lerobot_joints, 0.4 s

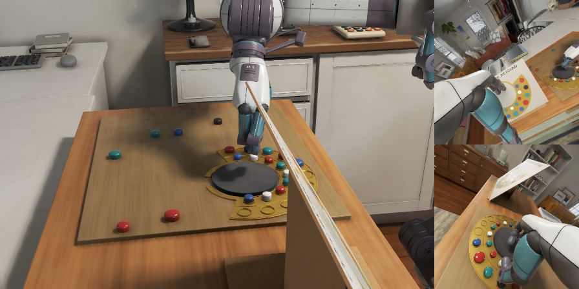R joints 126 29 -82 107 88 -60 6, 677 126 48, 0 1 -100, 30 95 0, 20, tips 24 29 133, 25 85 135, 9 55 87. L joints 42 87 45 115 93 -103 24, 508 527 321, 0 0 -100, -100 0 0, 119, tips 21 14 152, 30 -130 154, 6 -130 154. Torso joints 267. Base. Camera 858 1009 479, -11 -90 -43, -99 13 -2
{"right_j1.pos": 126.1, "right_j2.pos": 29.1, "right_j3.pos": -82.3, "right_j4.pos": 107.1, "right_j5.pos": 87.9, "right_j6.pos": -60.1, "right_j7.pos": 6.3, "right_grip.pos": 17, "right_thumb_x.pos": 24.0, "right_thumb_y.pos": 29.2, "right_thumb_z.pos": 133.3, "right_index_x.pos": 25.4, "right_index_y.pos": 84.7, "right_index_z.pos": 135.4, "right_middle_x.pos": 8.8, "right_middle_y.pos": 54.8, "right_middle_z.pos": 87.2, "left_j1.pos": 41.8, "left_j2.pos": 87.2, "left_j3.pos": 45.1, "left_j4.pos": 115.4, "left_j5.pos": 93.5, "left_j6.pos": -102.8, "left_j7.pos": 24.0, "left_grip.pos": 100, "left_thumb_x.pos": 21.4, "left_thumb_y.pos": 13.5, "left_thumb_z.pos": 151.9, "left_index_x.pos": 29.9, "left_index_y.pos": -129.6, "left_index_z.pos": 153.6, "left_middle_x.pos": 5.8, "left_middle_y.pos": -130.1, "left_middle_z.pos": 154.5, "t1.pos": 266.7, "forward.pos": 0.0, "left.pos": 0.0, "turn_left.pos": 0.0}

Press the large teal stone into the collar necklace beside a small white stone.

{"right_j1.pos": 125.2, "right_j2.pos": 28.1, "right_j3.pos": -81.2, "right_j4.pos": 93.9, "right_j5.pos": 92.3, "right_j6.pos": -60.8, "right_j7.pos": -4.9, "right_grip.pos": 19, "right_thumb_x.pos": 24.0, "right_thumb_y.pos": 28.2, "right_thumb_z.pos": 133.3, "right_index_x.pos": 25.4, "right_index_y.pos": 87.2, "right_index_z.pos": 135.0, "right_middle_x.pos": 8.8, "right_middle_y.pos": 53.8, "right_middle_z.pos": 92.2, "left_j1.pos": 41.8, "left_j2.pos": 87.2, "left_j3.pos": 45.1, "left_j4.pos": 115.4, "left_j5.pos": 93.5, "left_j6.pos": -102.8, "left_j7.pos": 24.0, "left_grip.pos": 100, "left_thumb_x.pos": 21.4, "left_thumb_y.pos": 13.5, "left_thumb_z.pos": 151.9, "left_index_x.pos": 29.9, "left_index_y.pos": -129.6, "left_index_z.pos": 153.6, "left_middle_x.pos": 5.8, "left_middle_y.pos": -130.1, "left_middle_z.pos": 154.5, "t1.pos": 267.0, "forward.pos": 0.0, "left.pos": 0.1, "turn_left.pos": 0.0}
